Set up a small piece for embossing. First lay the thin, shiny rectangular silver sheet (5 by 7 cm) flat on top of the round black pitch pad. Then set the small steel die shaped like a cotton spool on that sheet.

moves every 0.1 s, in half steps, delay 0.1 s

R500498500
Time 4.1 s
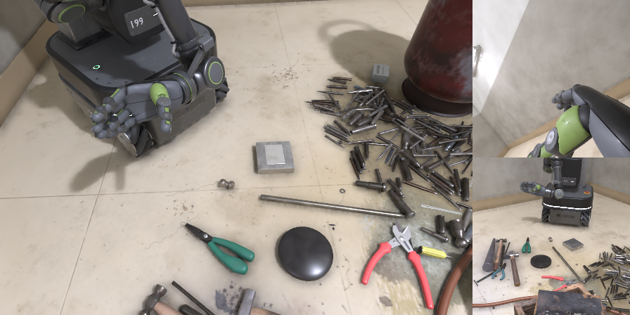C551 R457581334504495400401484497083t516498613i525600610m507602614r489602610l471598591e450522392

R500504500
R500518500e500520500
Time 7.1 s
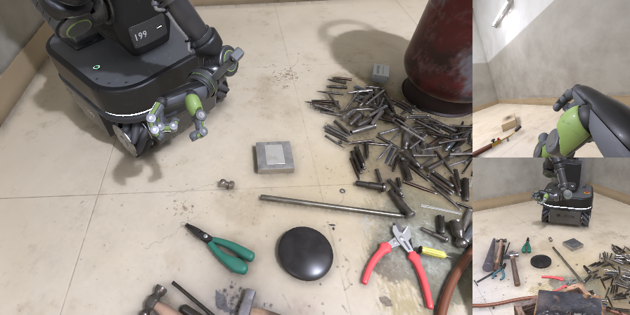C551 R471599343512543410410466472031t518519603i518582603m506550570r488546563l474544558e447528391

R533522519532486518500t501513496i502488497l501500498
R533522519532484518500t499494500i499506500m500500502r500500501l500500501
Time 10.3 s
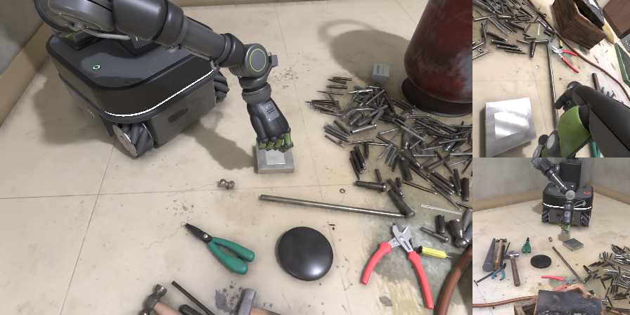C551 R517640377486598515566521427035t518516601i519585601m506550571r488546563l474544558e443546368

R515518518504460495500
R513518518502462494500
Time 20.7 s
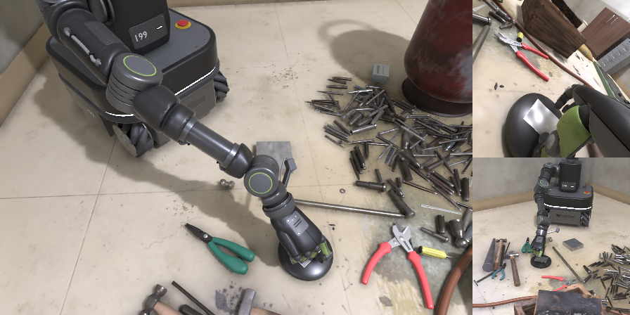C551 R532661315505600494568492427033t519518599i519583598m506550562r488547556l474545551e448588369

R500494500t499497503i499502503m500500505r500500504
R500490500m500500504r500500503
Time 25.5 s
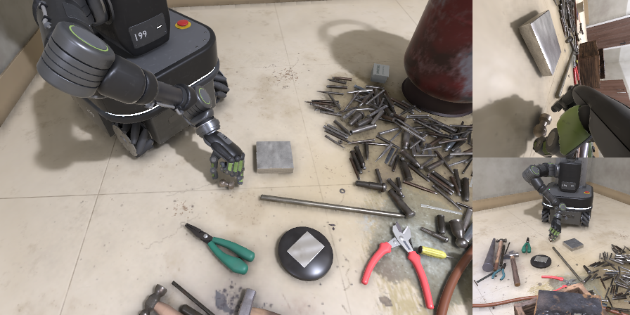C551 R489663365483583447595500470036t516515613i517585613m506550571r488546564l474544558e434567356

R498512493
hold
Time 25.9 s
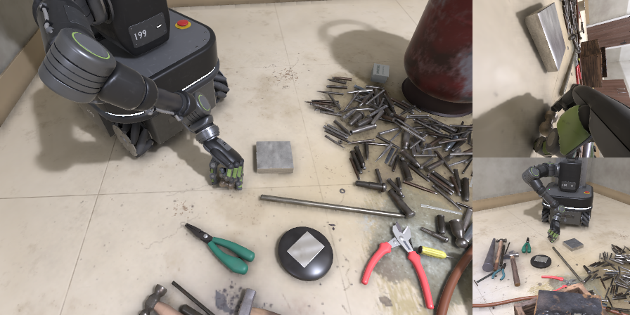C551 R488665363483583447595500470036t516515613i517585613m506550571r488546564l474544558e433569356

Rt500509500i501492500
Rt500503500i500498500
Rt501512498i501491500m500500498r500500498l500500499
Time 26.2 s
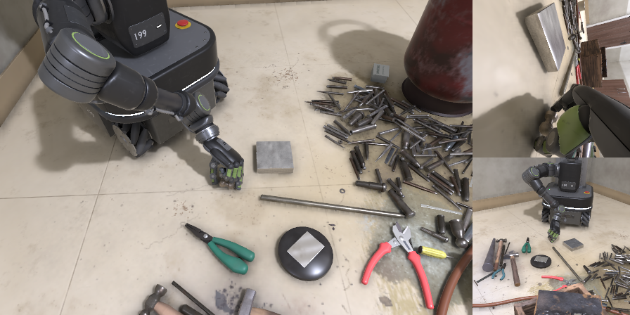C551 R488665363483583447595500470031t516518613i517581613m506550571r488546564l474544558e433569356

Rt500502500i499503500m499500500r500499500l500501500
Rt500502500i500498500m500500501r500499500l500501500
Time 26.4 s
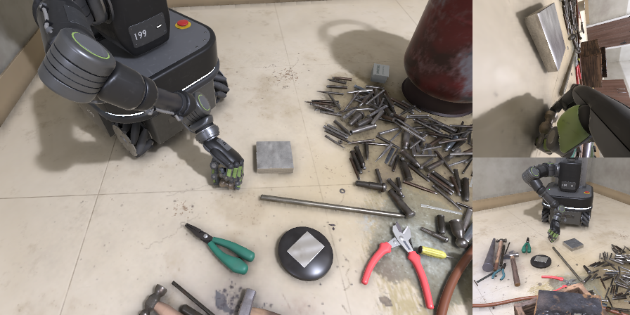C551 R488665363483583447595500470027t517522613i517579613m506550570r488546563l474544558e433569356

Rt500506499i500497500m500500501
Rt501520495i502482499m500500498r500500498l500500498
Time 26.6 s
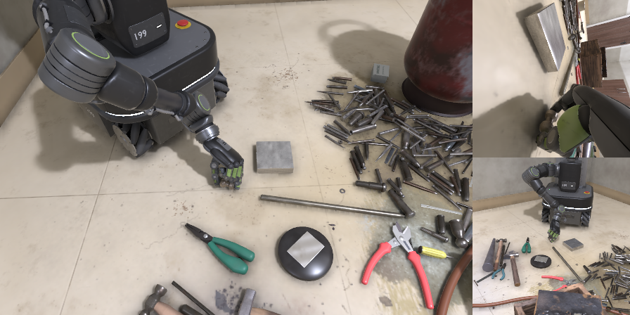C551 R488665363483583447595500470025t517523613i517580613m506550570r488546563l474544558e433569356

Rt503532488i504471495
Ri504470494m500500497r500500497l501500498
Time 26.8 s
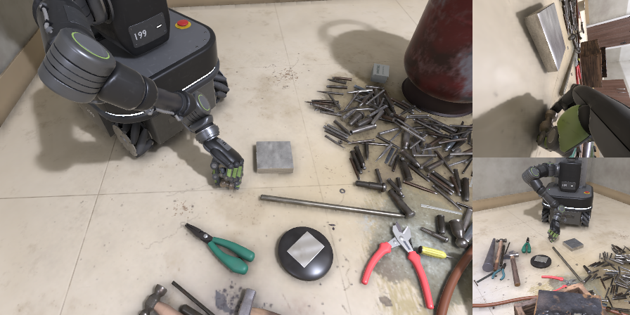C551 R488665363483583447595500470022t517526613i517578613m506550570r488546563l474545558e433569356

Rt505533486i505467492m500500497l501500498
R500494500i505469493r500500498
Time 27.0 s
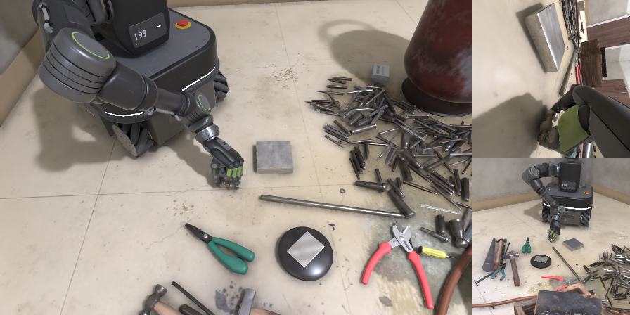C551 R489665363484583447595500470020t515526613i517576613m506550568r488546561l474544556e433569356

R500490500t505530488i504472494m500500497r500500498l500500498
R500480500t505526491i503477496r500500498l500500498
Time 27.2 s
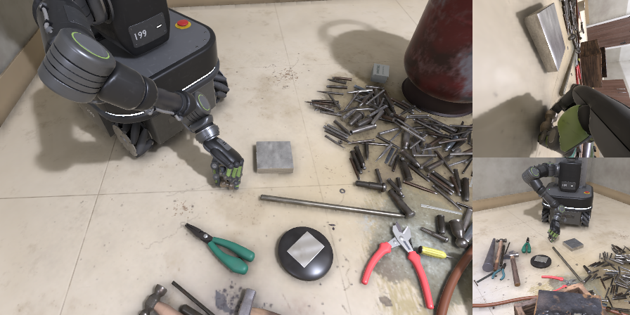C551 R488665363483583447595500470020t515526613i518576613m506550567r488546560l475544555e433569356

R500472500t505521493i501481497m500500498r500500498
R500466500t505518495i501485498m500500498r500500498l500500498
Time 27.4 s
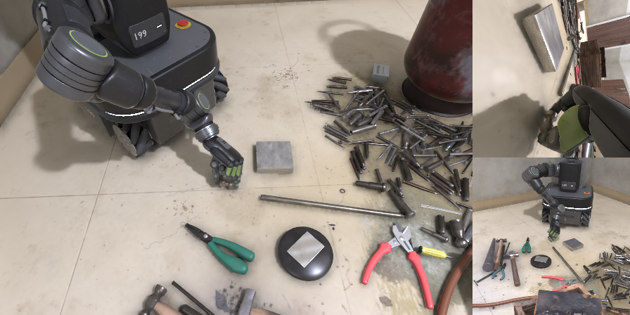C551 R488663363484583447595500470020t515526613i518576613m506550565r488546559l475544554e433568356

R502464501t503515496i500488499m500500498r500500498
R500466500m500500498
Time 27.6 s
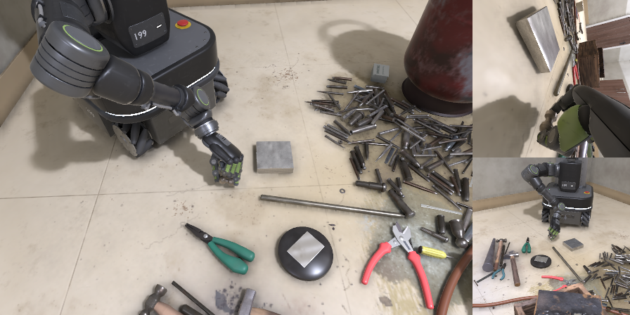C551 R488660363484583447595500470021t516526613i518576613m506550564r488546558l475544553e432565356

R500472500t502519494i502483498m500500498r500501499
R500484500t502520494i502481498r500501499l500501499
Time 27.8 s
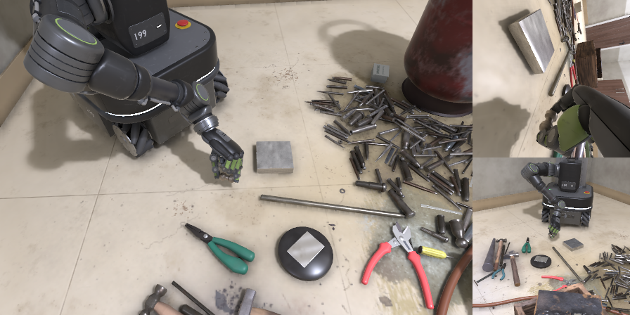C551 R489657363484583447595500470021t517526613i517577613m506550563r488546557l475544552e431563355

Rt502519494i502483498
R500498500r500501499
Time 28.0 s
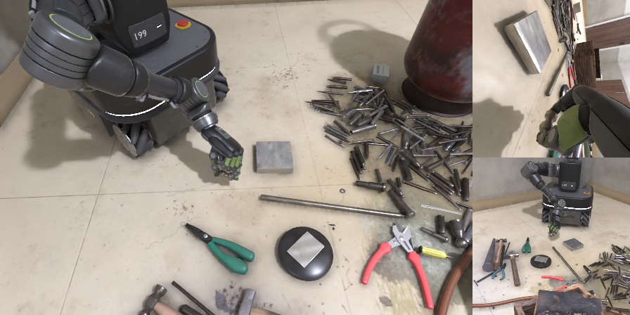C551 R489655363484583447595500470021t517526613i517577613m506550562r488546556l474545552e430561355

Rt503517495i502485498
R503496499t502517496i501487499
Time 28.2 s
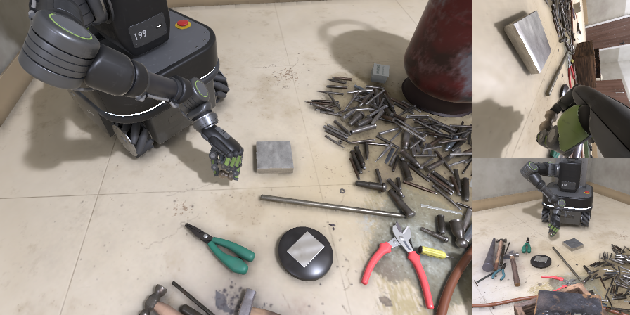C551 R488655363483583447595500470021t517526613i517576613m506550561r488547556l474545551e430561355

R511488489t503520494i502483498r500501499e491496496
R524478475t503527491i503476496
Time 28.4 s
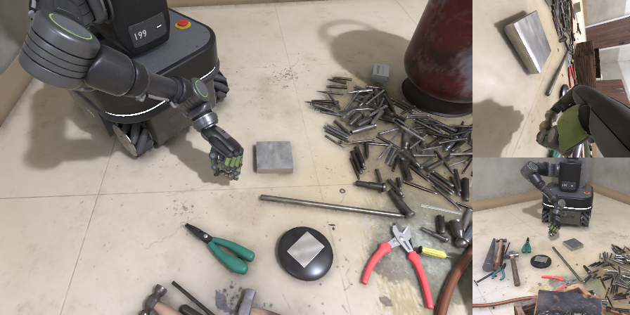C551 R489655363483583447595500470021t517526613i517577613m506550561r488547555l474545551e430561355

R543472454500498500500t503525491
R557470440499496502500t503525492i503477497
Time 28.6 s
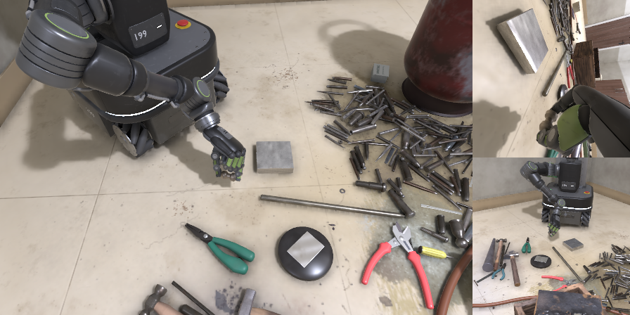C551 R491653361483583447595500470021t517526613i517577613m506550561r488548555l474545551e429561355

R566476426497494501500t503523492i503478497e507492505
R571486424497494501500t503522493i503480497e515504506
